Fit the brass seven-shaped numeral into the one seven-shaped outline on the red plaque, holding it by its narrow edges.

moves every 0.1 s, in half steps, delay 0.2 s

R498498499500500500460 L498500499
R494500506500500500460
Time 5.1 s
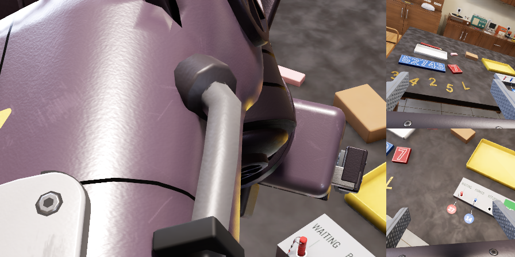C543 R511580325523578558594499465110e491533211 L387583383590517540543476413110e322624306

R490504515500500500460
R482512534500500500460
R474520557500500500460
R467530571500500500460
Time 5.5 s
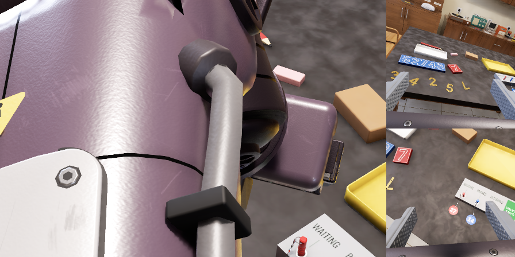C543 R510581328523578558593499464085e493534213 L387583383590517540543476413110e322624306

R461536577501500498462
R463534566500502500500 L496498498
R470528548496504503500
R473522538493506505500e525550590 Le498500499
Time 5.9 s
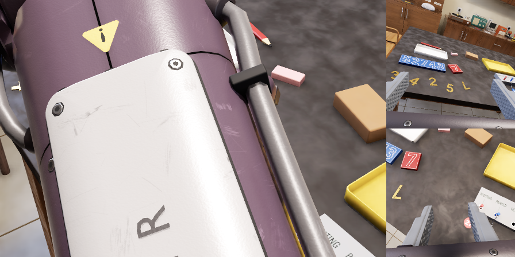C543 R503588344523578558594499465039e508543232 L387583383590517540543476413110e322624306

R474522536493506505500e517512579
R474520536493506505500e512486572 Le502500501
R473524533490506506500e507478567 L498500499e501504507
R477524531490508506500e506478566
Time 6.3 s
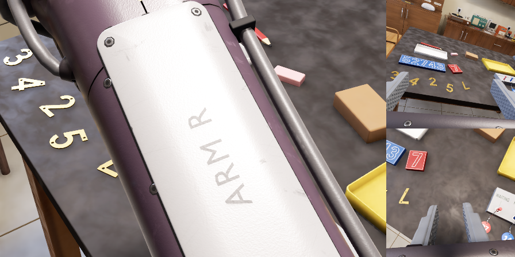C543 R498594353522582553592501461032e515554251 L387583383590517540543476413110e322624306

R477524531489508508500e500476564 Le501498498
R470534539485510510500e495476579
R461548552481514515500e486474603
R455556560478518516500e475470616
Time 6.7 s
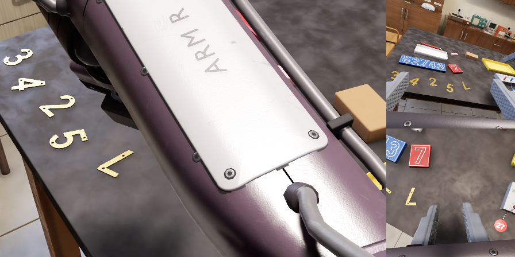C543 R493600361520587545589503455032e516549266 L387583383590517540543476413110e322624306

R455560560477518517500e464462610
R456560554477516517500e457466602
R461558547477518517500e452474595
R464560542477518517500e446480589
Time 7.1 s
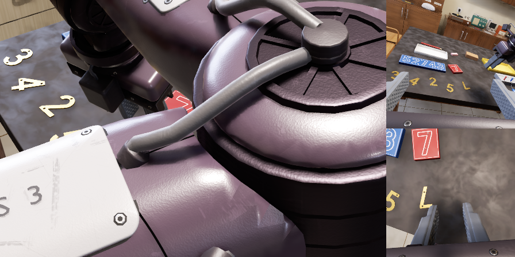C543 R484613374513596527582505443032e511542289 L387584383590517540543476413110e322625306

R467560537477518517500e443492581
R472556531477518517500e440500575
R478554525478516516500
R484546517481514515500
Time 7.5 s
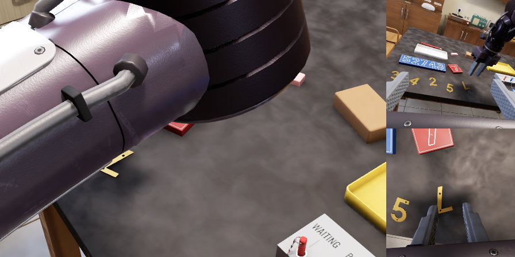C543 R476627384502600508573504431032e499537309 L387583383590517540543476413110e322624306

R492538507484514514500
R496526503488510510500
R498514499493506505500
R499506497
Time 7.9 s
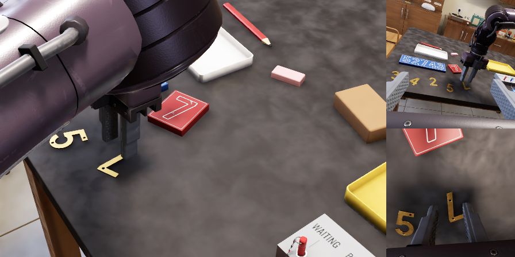C543 R474637387491599493564500423032e489543321 L387583383590517540543476413110e322625306

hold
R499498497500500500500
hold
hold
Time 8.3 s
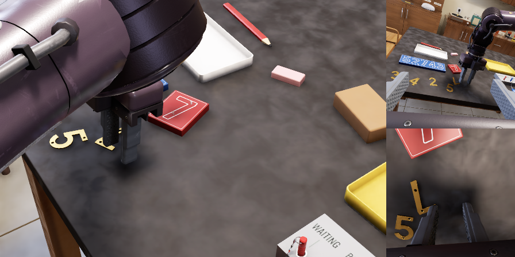C543 R474638387490599491563500422032e486545323 L387583383590517540543476413110e322625306

R499494506
R497488519503498499500
R493488539504498497500
R490492558505500496500
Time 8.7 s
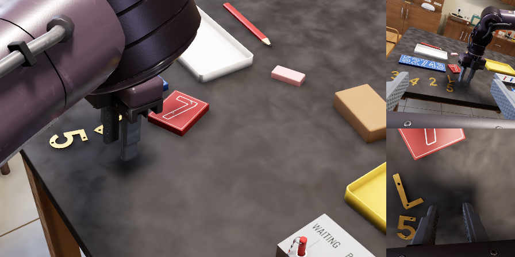C543 R473637389490599491563500422032e485545324 L387583383590517540543476413110e322625306

R486502561503498495500
R488508552503498495500
R493508535505500496500
R497506519
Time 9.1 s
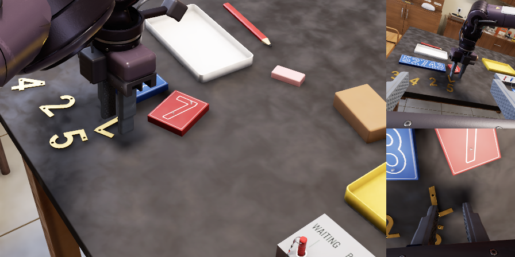C543 R471637401493599493564499423032e471547332 L387583383590517540543476413110e322625306

R500502504503500499500
R499500497
hold
hold
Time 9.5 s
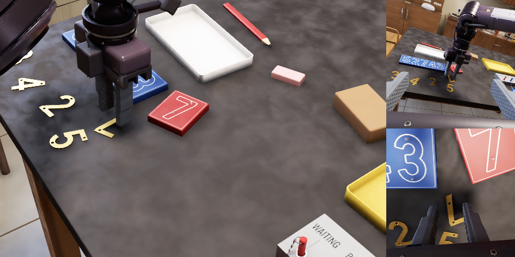C543 R470638406494600495564500423032e460552336 L387583383590517540543476413110e322625306

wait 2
R500502496
R500508496500498500500
R498510495
R498508495
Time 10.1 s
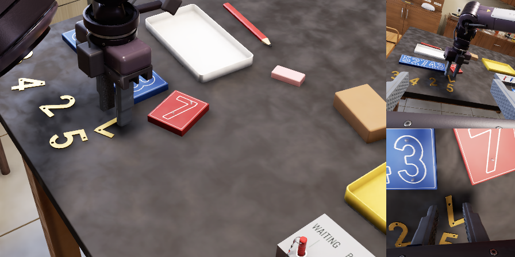C543 R471639406494600495564500423032e460553336 L387583383590517540543476413110e322625306

R498508495501500498500
R498508495
hold
hold
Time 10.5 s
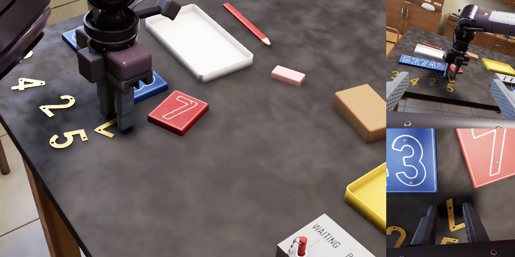C543 R470641406495600495565500424032e459554337 L387583383590517540543476413110e322625306

hold
R499502493500500500475
hold
hold
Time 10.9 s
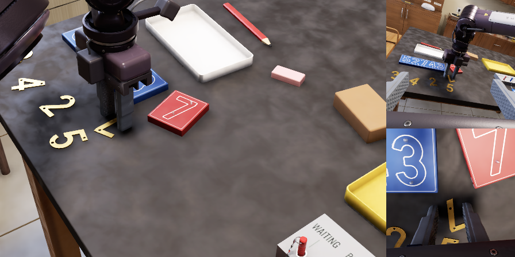C543 R470641406495600495565500424032e459555337 L387583383590517540543476413110e322625306

hold
hold
hold
hold
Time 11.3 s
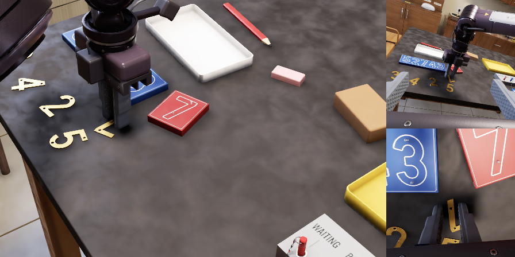C543 R470641406495600496565500424013e459554336 L387583383590517540543476413110e322625306

R502502492499500502497
hold
R499502493500500500500
hold
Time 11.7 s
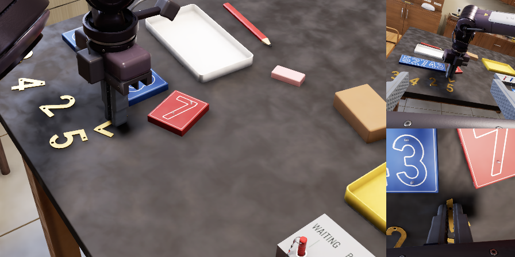C543 R470641406494600495565500424007e459555337 L387583383590517540543476413110e322625306

hold
R500496491500502500500
R499492493500506500500
R500488496500518500500e503492499
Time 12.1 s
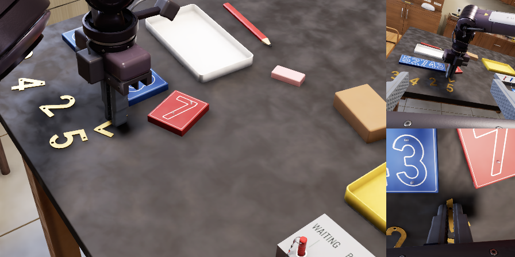C543 R470641406495600496565500424007e459554337 L387583383590517540543476413110e322625306

R500486496500528500500e507488499
R500486496500534500500
R500486496500536500500e503496499
R500488496500536500500e508492498
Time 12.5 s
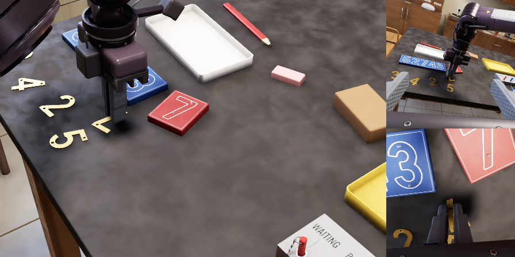C543 R470639407494600496552500415007e461552336 L387583383590517540543476413110e322624306

R502486496500538500500
R504488497500538500500
R504488497502536501500e509498496
R502488496500536500500e513490498
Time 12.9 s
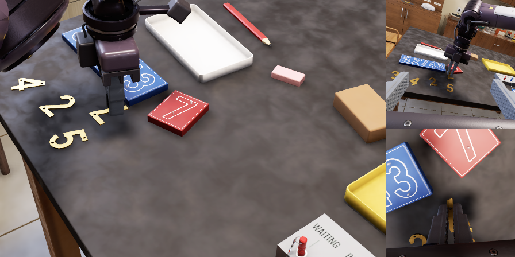C543 R471636407494600498525499403007e463550336 L387583383590517540543476413110e322624306

R505488496500538500500e505496498 Le502502505
R506488497500538500500e504496500
R506490497500536500500
R505492496500536500500
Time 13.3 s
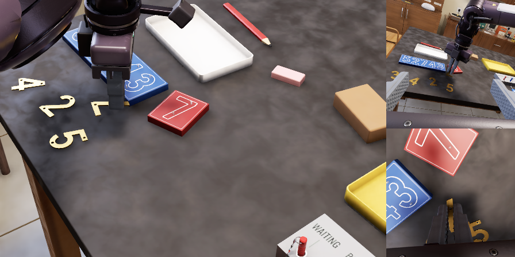C543 R472634408493600500497500400007e465549335 L387583383590517540543476413110e322625306

R506490497500538500500
R509490496500538500500e505494496
R509492496500536500500
R509490496500536500500
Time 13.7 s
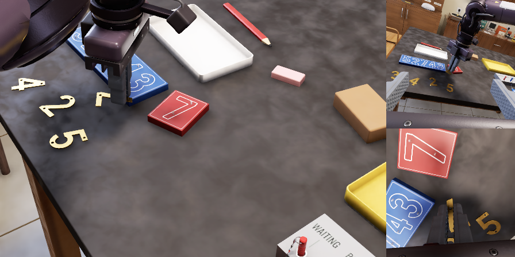C543 R473632408494600502468499405007e467548334 L387583383590517540543476413110e322624306

R511492497500538500500e503496499
R511492497500538500500e504494500
R511492497500536500500e502502501
R511494497500536500500e502508501 Le502498501
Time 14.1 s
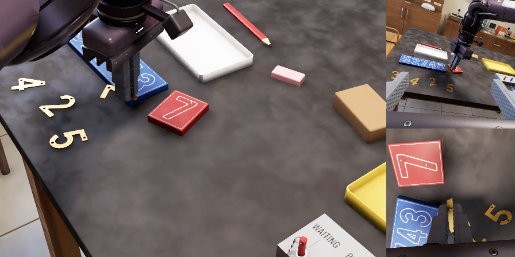C543 R475631408494600503443499418007e470546333 L387583383590517540543476413110e322625306

R512494495500536500500e502502501
R512494495500538500500
R512498495500538500500
R514496496500536500500
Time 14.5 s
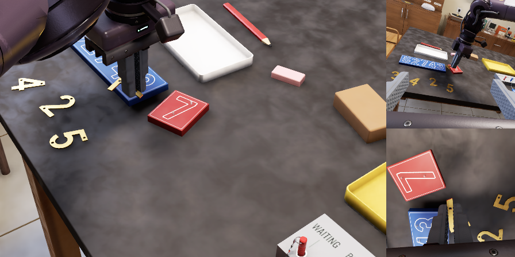C543 R478630408496600504422499437007e471546332 L387583383590517540543476413110e322624306

R512496495500536500500e500498500
R512498495500536500500
R513498493500536500500
R514498494501538498500
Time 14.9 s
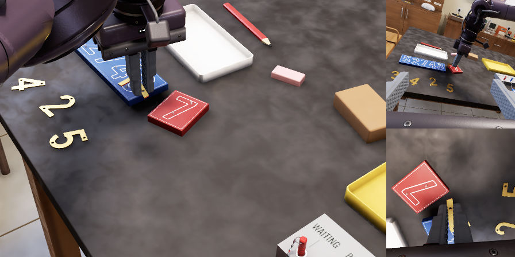C543 R481629409497600505407499462007e472546332 L387583383590517540543476413110e322624306

R514498494500538500500
R513500493500536500500e496502503
R512500495500536500500e496498503
R513498493500538500500e494506503 Le500500504
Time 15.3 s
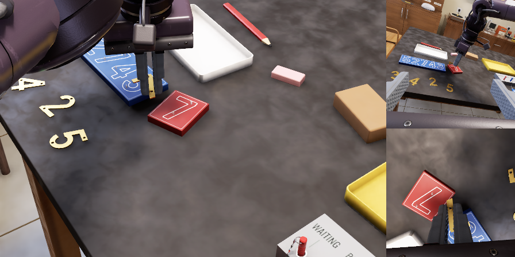C543 R484629408499600506400499491007e473547331 L387583383590517540543476413110e322624306

R512500495500538500500e493508505
R513502493500536500500e495506502 Le502498501
R511504492500536500500
R511502492500538500500
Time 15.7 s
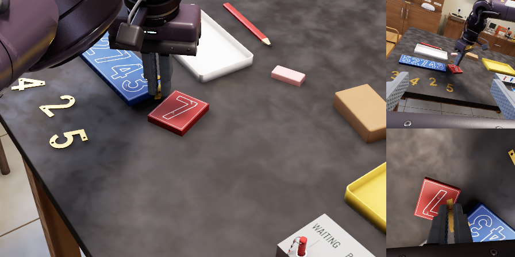C543 R487630408501600506402500519007e473546331 L387584383590517540543476413110e322625307

R509506491500536500500
R510504494501536498500e494504503
R509504491501538498500
R506504492500538500500
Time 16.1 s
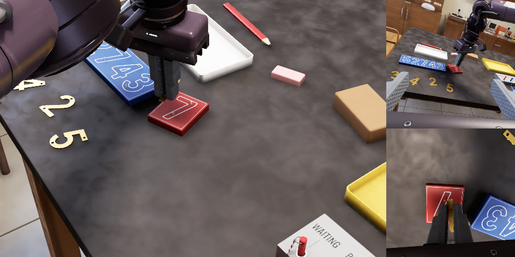C543 R489631407502600505411500546007e472548332 L387583383590517540543476413110e322624306

R507506490500536500500
R505506491500534500500e488510505
R505506491500532500500e488506505
R501506494500524500500
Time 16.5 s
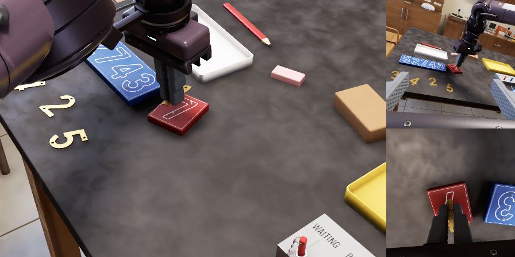C543 R491632407504600504428500569007e471550332 L387583383590517540543476413110e322625306

R501506494500514500500
R499508493500506500500
R498508495
hold
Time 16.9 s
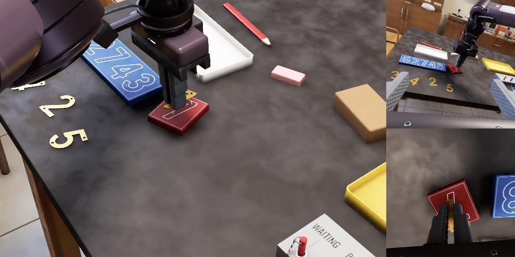C543 R492634406505600503440501580007e469551333 L387583383590517540543476413110e322624306

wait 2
R499498493
hold
R499502493503500499500
R498506495
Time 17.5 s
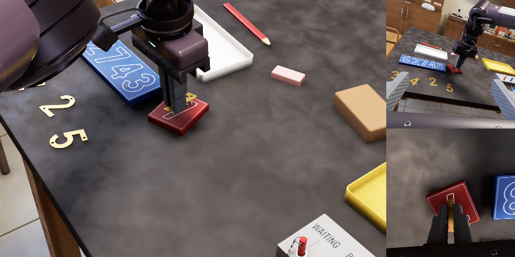C543 R492635407505600503440500580007e468552334 L387583383590517540543476413110e322624306

R499506493
R497506494
R498506495
R498504495
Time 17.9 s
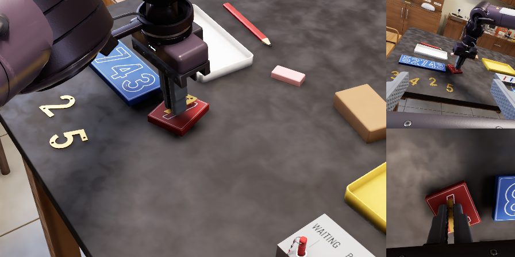C543 R492636407505600504440500580007e471552333 L387583383590517540543476413110e322624306

R499504493
R499504493
hold
R498500495
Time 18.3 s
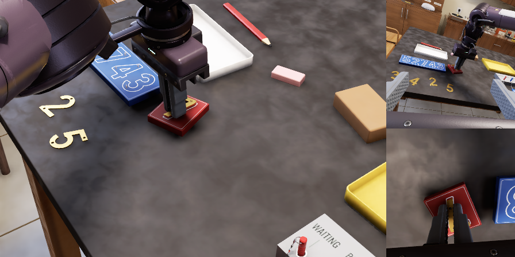C543 R492638407505600504440500580007e470553333 L387583383590517540543476413110e322624306

hold
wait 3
R498498495500502500506
R498498495500502500510
hold
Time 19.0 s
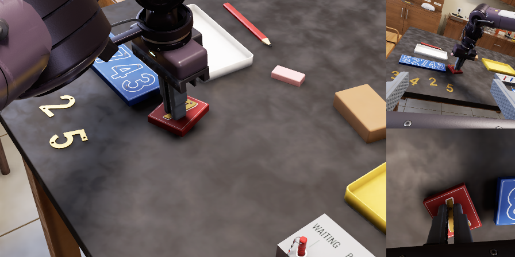C543 R492638407505600504440500580007e470553333 L387583383590517540543476413110e322624306

hold
hold
R501496494
R499488493
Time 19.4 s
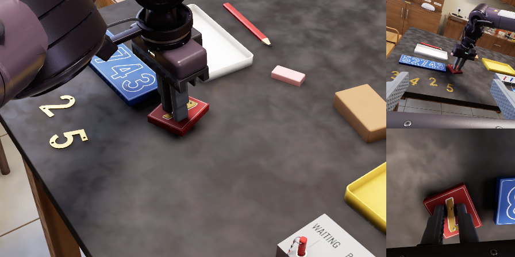C543 R492638407505600504441500580017e469554333 L387583383590517540543476413110e322624306

R496478491501500498525
R490462485
R482448479
R470440471
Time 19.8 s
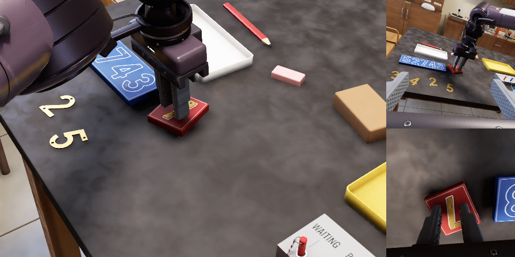C543 R491636406506600504441500580031e472552332 L387583383590517540543476413110e322624306

R461442466e537452472
R463452467e527454474
R467464469e517464482
R475478478499500502500e506472489
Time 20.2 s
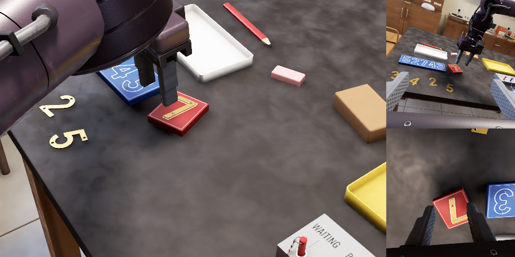C543 R486624401506600505441500580042e482542326 L387583383590517540543476413110e322624306

R487488486e500484496
R493494492e497494501
hold
hold
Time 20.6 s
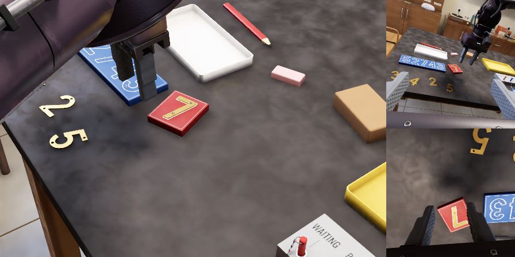C543 R480619397506600504441500581042e485535322 L387583383590517540543476413110e322624306

hold
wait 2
R497498496
R498498495
hold
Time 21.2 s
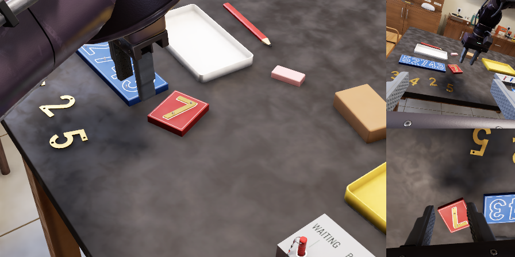C543 R480618397505600504441500580042e485534322 L387583383590517540543476413110e322624306

hold
hold
hold
hold
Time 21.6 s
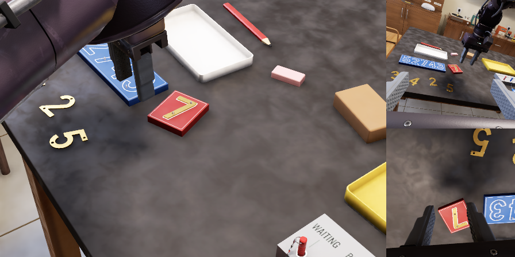C543 R480618396505600504441500580042e486534321 L387583383590517540543476413110e322624306

hold
hold
hold
hold
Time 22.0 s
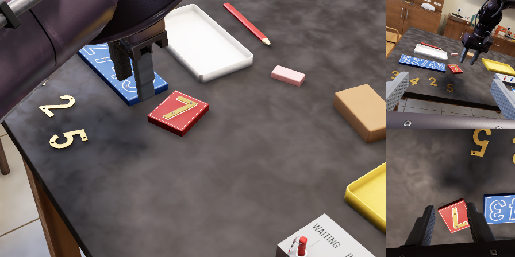C543 R480618396505600504441500580042e486534321 L387583383590517540543476413110e322624306

hold
hold
hold
hold
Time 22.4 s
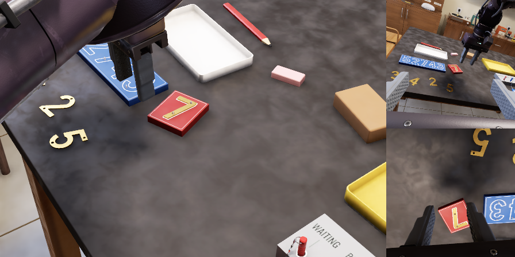C543 R480618396505600504441500580042e486534321 L387583383590517540543476413110e322624306

done
